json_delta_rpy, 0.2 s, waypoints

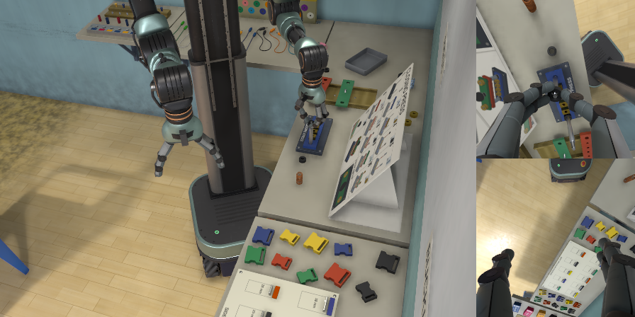R 619 -171 322, 0 0 -100, 0 100 0, 126, tips 0 -75 146, 12 74 147, -12 74 147. L 302 234 120, 0 0 -100, -77 -64 0, 12, tips 0 17 145, 12 -10 147, -12 -16 146. Base. Camera 1466 -161 1102, -73 9 -68, 19 98 -8

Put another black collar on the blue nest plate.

{"right": {"position": {"x": 0.1, "y": 0.1, "z": -0.1}, "rotation": {"roll": -0.1, "pitch": 0.0, "yaw": 0.0}, "index": {"index_x": 0.0, "index_y": -0.1, "index_z": 0.0}, "middle": {"middle_x": 0.0, "middle_y": -0.1, "middle_z": 0.0}}, "left": {"position": {"x": 0.0, "y": -0.2, "z": -30.8}, "rotation": {"roll": 0.0, "pitch": -0.1, "yaw": 0.0}, "grip": 0.00, "thumb": {"thumb_x": 0.0, "thumb_y": -8.2, "thumb_z": -3.1}, "index": {"index_x": 0.0, "index_y": 6.4, "index_z": -2.3}, "middle": {"middle_x": 0.0, "middle_y": 7.0, "middle_z": -2.7}}, "base": {"forward": 0.0, "left": -0.1, "turn_left": 0.0}}
